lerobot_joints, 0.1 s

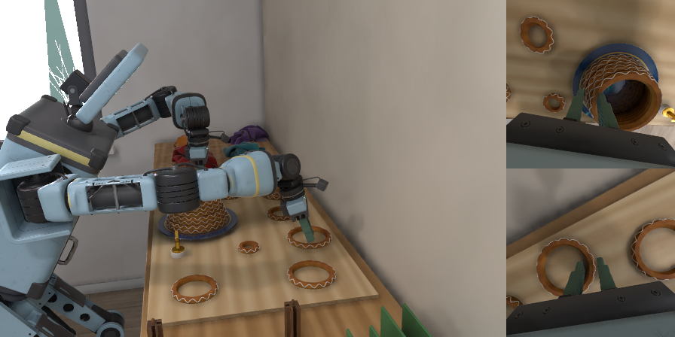R joints 127 22 -101 55 -95 73 48, 733 -231 56, 32 -8 -94, -23 -97 1, 24. L joints 140 25 -96 105 -73 88 70, 462 72 129, 1 0 -100, -15 -99 0, 24. Torso joints 358. Base. Camera 410 -1366 652, 14 94 -32, 99 -16 -4
{"right_j1.pos": 126.7, "right_j2.pos": 22.4, "right_j3.pos": -100.9, "right_j4.pos": 55.4, "right_j5.pos": -95.1, "right_j6.pos": 73.0, "right_j7.pos": 47.9, "right_grip.pos": 22, "left_j1.pos": 139.6, "left_j2.pos": 25.5, "left_j3.pos": -95.6, "left_j4.pos": 105.0, "left_j5.pos": -73.4, "left_j6.pos": 87.9, "left_j7.pos": 69.7, "left_grip.pos": 22, "t1.pos": 357.6, "forward.pos": 0.0, "left.pos": 0.0, "turn_left.pos": 0.0}

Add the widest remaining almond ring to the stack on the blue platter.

{"right_j1.pos": 126.7, "right_j2.pos": 22.4, "right_j3.pos": -100.9, "right_j4.pos": 55.3, "right_j5.pos": -95.1, "right_j6.pos": 73.0, "right_j7.pos": 47.8, "right_grip.pos": 22, "left_j1.pos": 139.3, "left_j2.pos": 27.7, "left_j3.pos": -96.3, "left_j4.pos": 100.0, "left_j5.pos": -75.9, "left_j6.pos": 88.7, "left_j7.pos": 65.9, "left_grip.pos": 22, "t1.pos": 357.6, "forward.pos": 0.0, "left.pos": 0.0, "turn_left.pos": 0.0}
